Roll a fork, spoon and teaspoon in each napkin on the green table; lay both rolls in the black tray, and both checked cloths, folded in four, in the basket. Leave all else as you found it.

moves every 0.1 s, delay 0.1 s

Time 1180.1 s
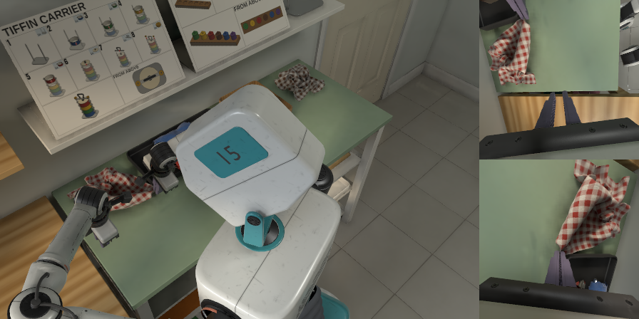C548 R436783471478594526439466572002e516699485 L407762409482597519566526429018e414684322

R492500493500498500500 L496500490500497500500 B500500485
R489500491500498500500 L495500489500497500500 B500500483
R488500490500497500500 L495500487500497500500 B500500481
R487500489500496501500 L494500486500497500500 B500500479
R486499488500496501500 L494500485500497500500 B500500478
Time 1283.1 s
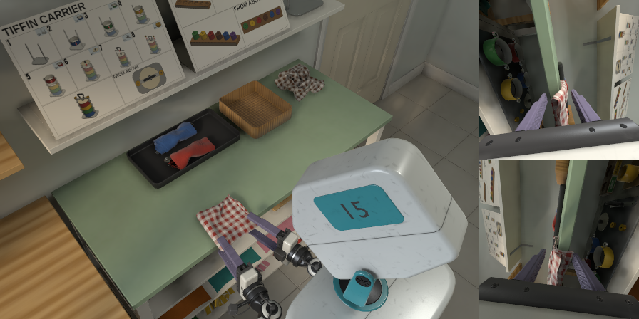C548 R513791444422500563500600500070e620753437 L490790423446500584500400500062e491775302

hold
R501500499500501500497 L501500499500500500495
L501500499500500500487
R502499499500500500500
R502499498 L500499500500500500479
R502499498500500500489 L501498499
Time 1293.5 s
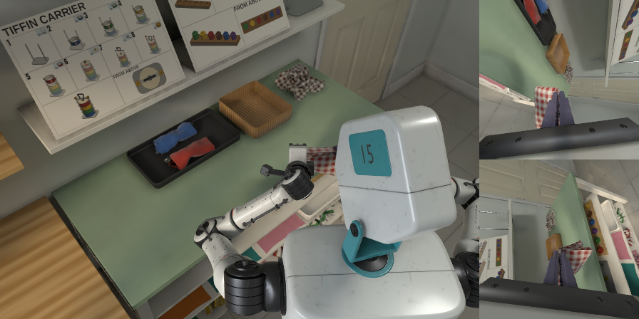C548 R585732472483546587500588453005e666722417 L553733472514546587500412547004e487752405

L500499499 B509499418
B509499420
B509500423
B508500425
B508499428
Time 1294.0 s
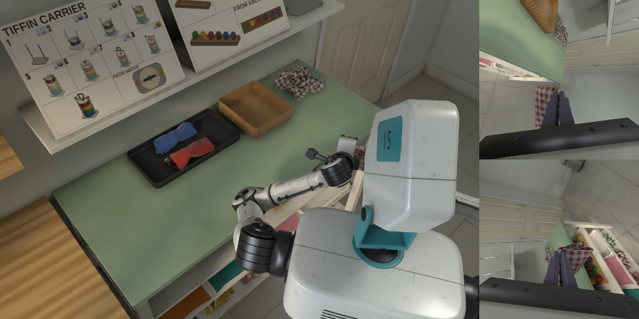C548 R626732466510546588486588455005e687722389 L596732476540546579514412545004e513752432

B508499432
B508500437
B507500442
L499500500 B506500446
R500500500 B505499452
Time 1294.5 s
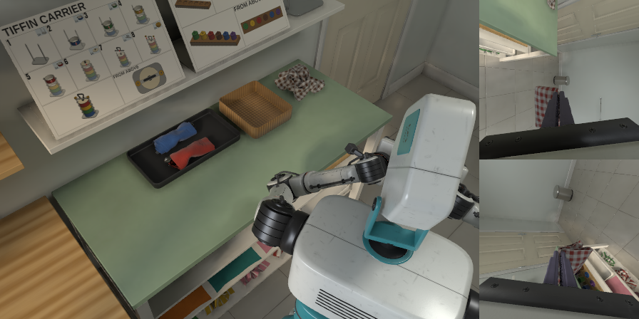C548 R656732452531547583475588460005e697722362 L630732469558546567525412540004e539752448

L499500500 B505499458
B504500464
B503500470
R499499501 B503500477
L499500500 B502500484
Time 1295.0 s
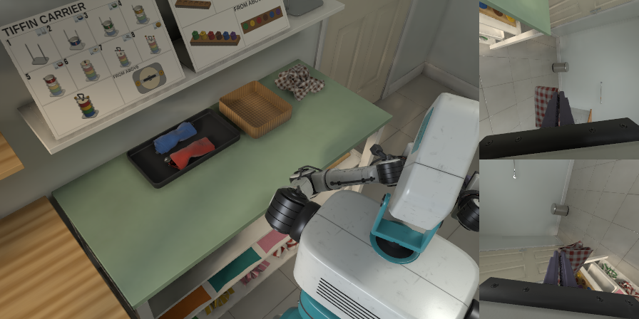C548 R672732441543546578470588464005e699722344 L648732461567546558530412536004e557752454

R499500501 L499501501 B501500491
R499500500 L499500501 B502500497
B507500500
B517500501
B528500501
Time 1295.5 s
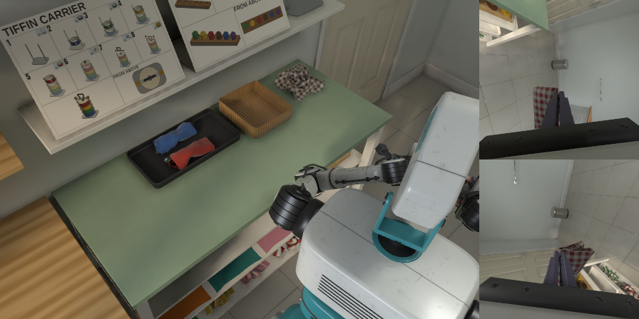C548 R675732440545546577469588465005e700722342 L652732461568546556531412535004e561752455

B537500500
B545500500
B552500500
B558500500
B563500500
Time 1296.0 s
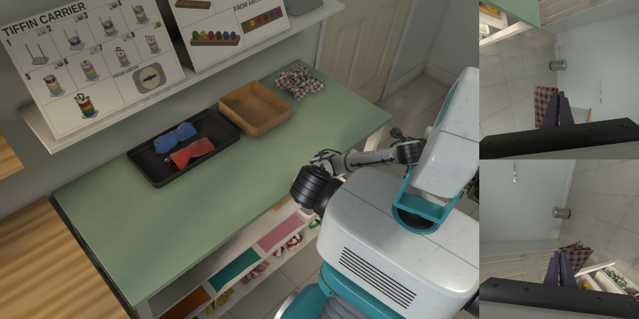C548 R691732459545546577469588464005e714722358 L667732479568546556531412535004e575752472

B566500500
B567500500
B566500500
B564500500
B561500500
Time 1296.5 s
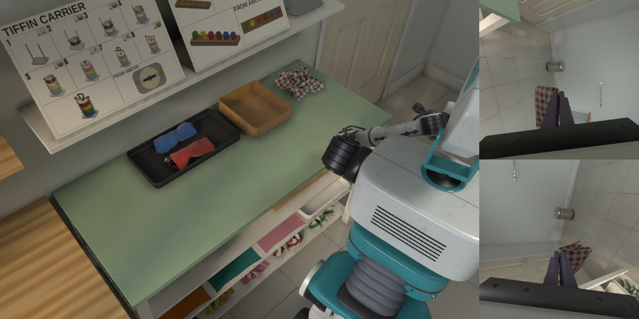C548 R715732486544547576469588464005e738722385 L691732507568546556531412535004e598752499

R500500500501499500500 B557500500
B551500500
B543500500
B535500500
B526500500
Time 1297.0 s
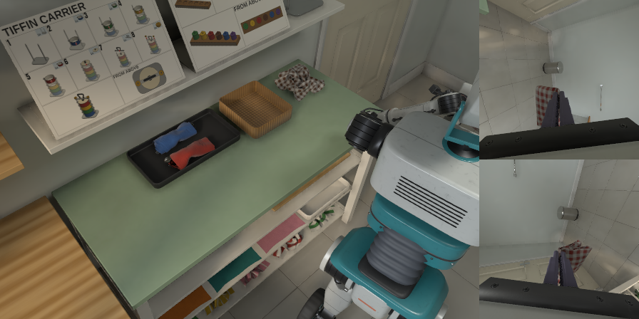C548 R734733508544546577469588465005e758722407 L710733529568547556531412536004e618752521

B516500500
hold
B501500503
B501500510
B502500518
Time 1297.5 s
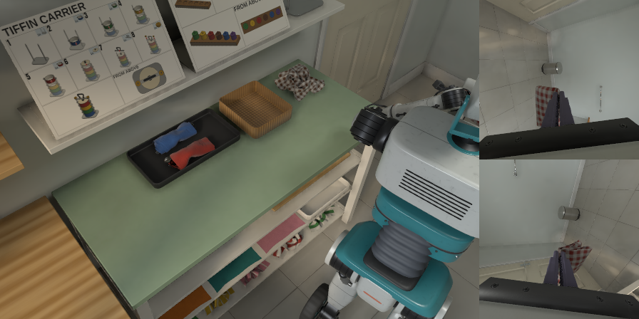C548 R737732513543546578470589465005e763722413 L713732533568546557530412535004e623752527

B503500525
L499500500 B504500532
R499500500 B505500538
R499500501 B506500545
B507500551
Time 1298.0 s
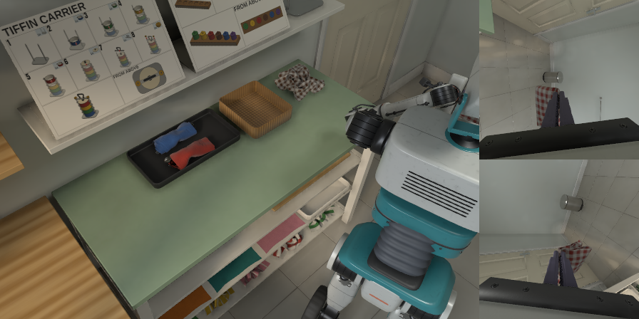C548 R726732525534546582474588461005e764722428 L700732543561546564526412539004e613752527

L499500500 B507501556
B507501561
B508501566
B509500570
L500500501500499500500 B509500574
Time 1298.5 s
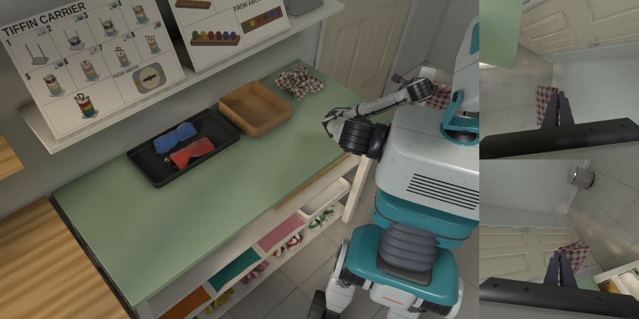C548 R702732547514546588484588456005e761722460 L672732558544546577517412544004e592752522

R499500500 B509501577
B509501579
L499500500 B510501581
B510501582
B510501582
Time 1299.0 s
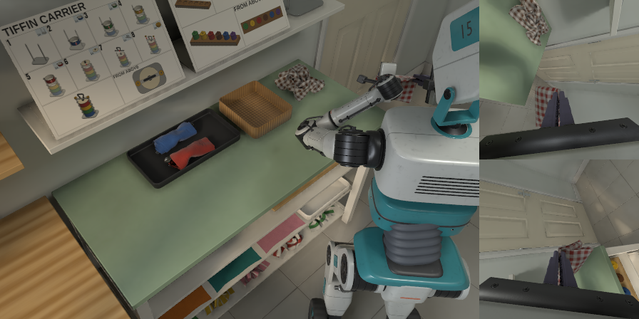C548 R664732565487546588497588453005e747722499 L632732567519546587502412547004e567752509

B509500582
B509500582
B510501580
B510501578
B509501575
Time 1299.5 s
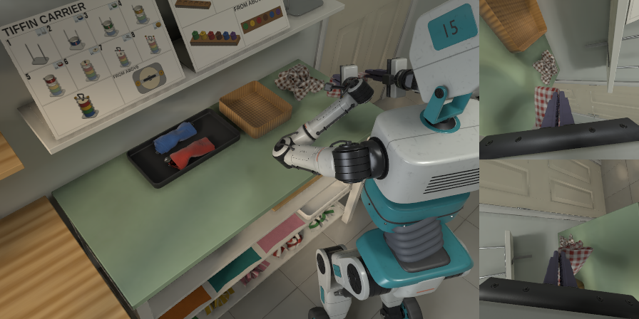C548 R621732571461546580512588455005e720722534 L590732563491546588488412545004e546752487

B508500572
B508500568
B508500564
B507501558
B506501553
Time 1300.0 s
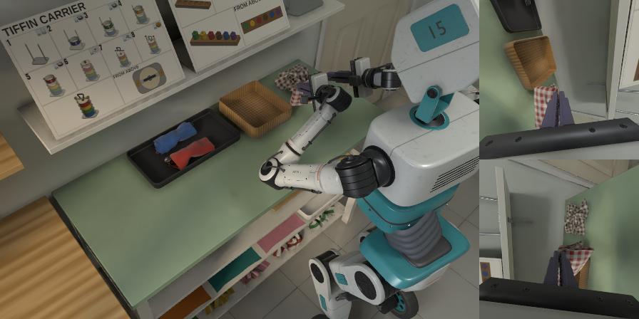C548 R584732565441546567523588459005e689722556 L557732549468546583476412540004e534752464

R501500500 L501500500 B506500547
B505500541
R501500501 B504500535
R500499500500500499500 B503500528
B503500521
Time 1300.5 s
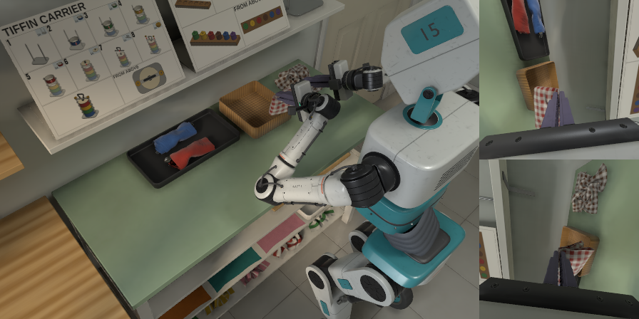C548 R564732557431546556529588464005e667722565 L539732537455546576470412536004e530752448

R501500500 L500500501 B502500514
R501500501 L501500501
hold
R501500500
hold
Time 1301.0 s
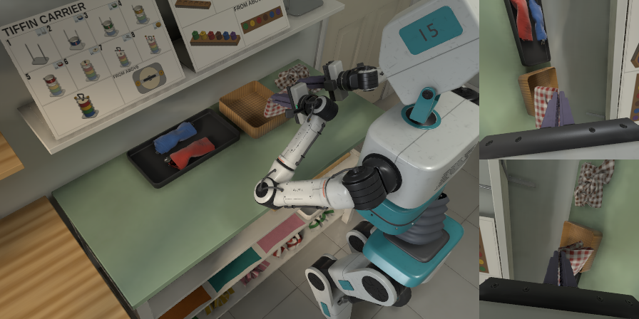C548 R560732555430546554531588465005e661722567 L536732534453546575469412535004e529752444

hold
hold
hold
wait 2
R498500503 L498500503
R495500507 L495501507
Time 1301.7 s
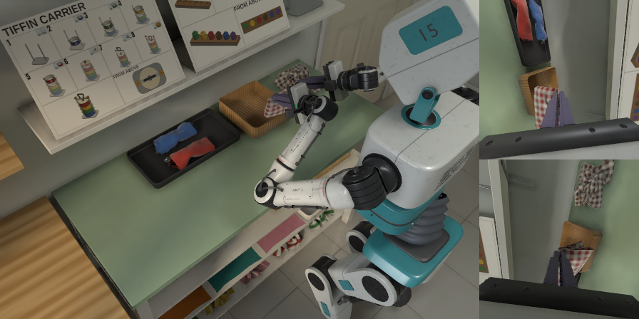C548 R560732555430546554531588465005e661722567 L536732534453546575469412535004e529752444

R491501512501500501500 L491501512501500501500
R487502517 L487501516
R484503521502500501500 L483501521502501501500
R482502524502500501500 L481501524502501501500
R481504525502501501500 L480503525502501501500
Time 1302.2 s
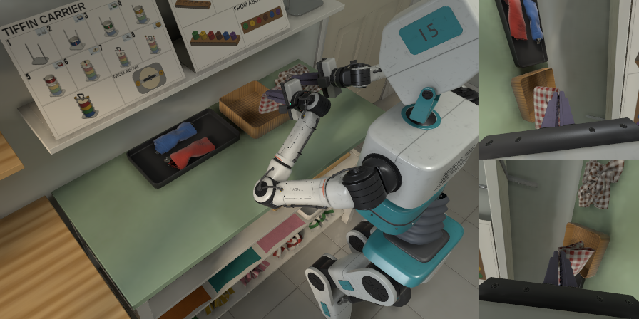C548 R554733563429544555530589466005e661722567 L530733542452545576470411534004e529751444

R481506524 L481505525502501501500
R482509522501500501500 L482508523
R483511521 L483511521
R483513521 L483514520
R483515520 L483515519
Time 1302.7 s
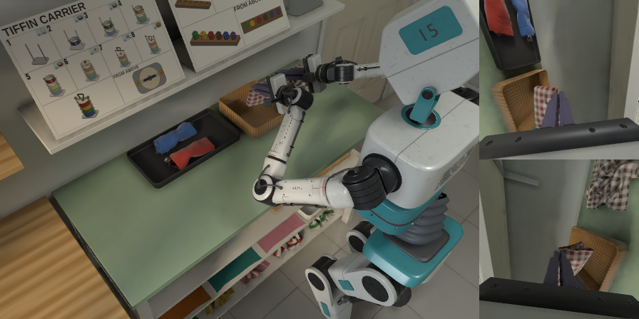C548 R544737576429542556528590467005e659725566 L520737555452543577472410533004e528750446

R484517518 L484516519
R485516518e493502498 L485516519
R485514519499500499500 L485514519500500499500
R485510519 L484512518
R485508518 L484508518
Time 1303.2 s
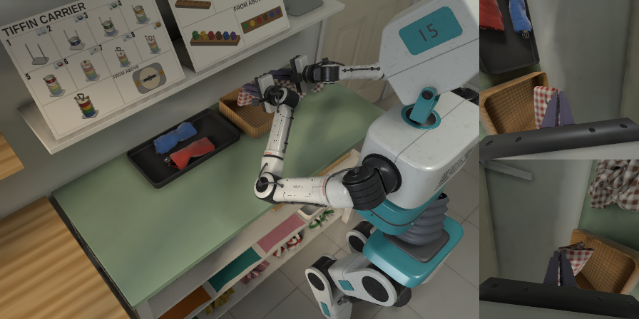C548 R535746586429543556529590467005e655726565 L511745566453543577472410533004e530750448

R484506517 L485506518500500500500
R485504518 L485504518
R485503517 L485503517
R485502517 L485502517500500499500
R485502517 L485502517
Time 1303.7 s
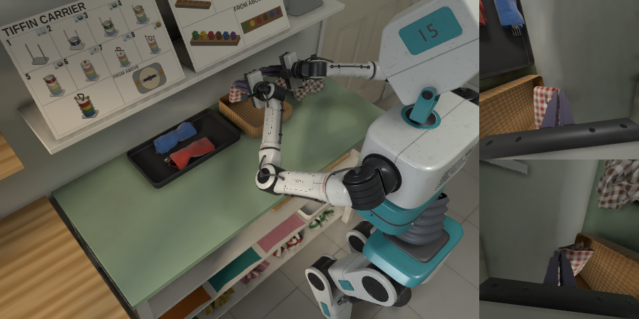C548 R526749596429544556529590466005e648726563 L502749576453544577471410533004e531746454

R485502518499500499500 L485502518499500500500
R486502518 L485503517
R487502515 L487502515
R489502512 L489501512
R492501509 L492501509
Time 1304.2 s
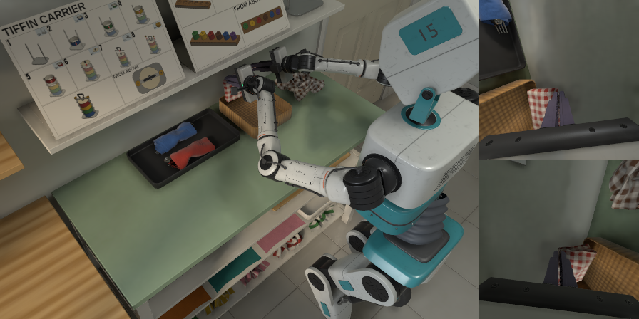C548 R518750606430545555530589465005e640724560 L494750585453545576471411535004e533739462

R496501506 L495501505
R498501502 L498501502
hold
L500499500
hold
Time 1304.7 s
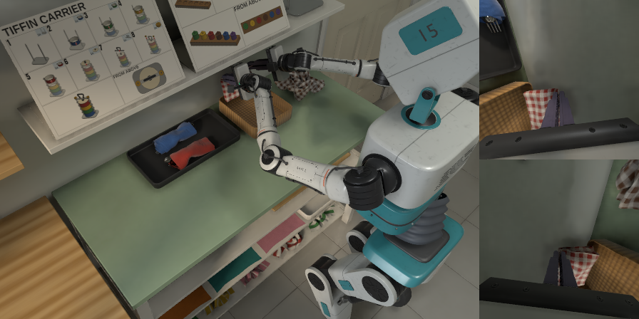C548 R515751609430545555529589466005e637723558 L492751588453545576471411534004e534737464

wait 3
R501501500 L500502500500500499500
R501504499 L501504499
R502507498499500499500 L502507498499500499500
R503509497498500498500 L503510496498500498500
R504511495497500497500 L505512494497500497500
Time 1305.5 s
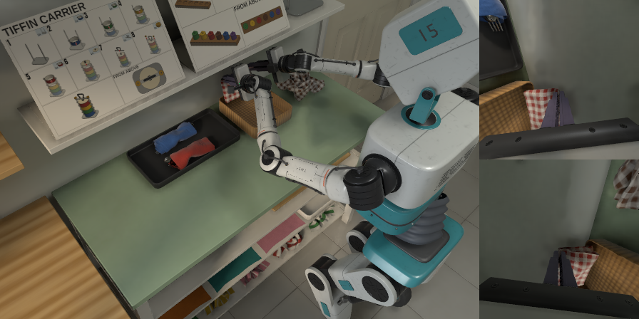C548 R516752608430545555530589465005e637724559 L492752588453546576470411535004e534737464

R506513493497499497500 L506513493497499497500
R508513491497499497500 L507513492497499497500
R509513490496500496500e505499503 L508512490496500497500
R509512489495500495500e504496503 L509512489495500496500
R510512488495500495500 L510513489495500495500
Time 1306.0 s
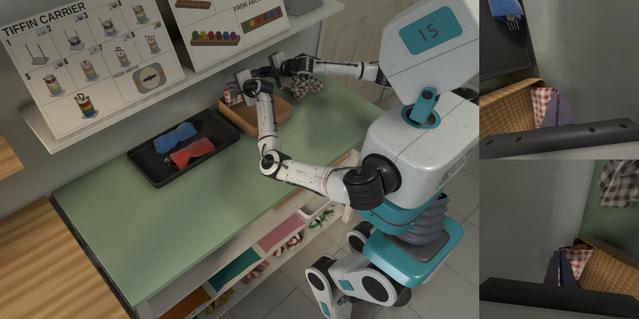C548 R520759604432552552535585460005e640725559 L496759584456552573466415540004e534740462

R510513488495500495500 L510513488495500495500
R510513487494500495500 L510512487494500495500
R511512487494500495500 L511512487494500495500
R512513487494500495500 L512513487494500495500
R512514487494500495500 L511513487494500495500
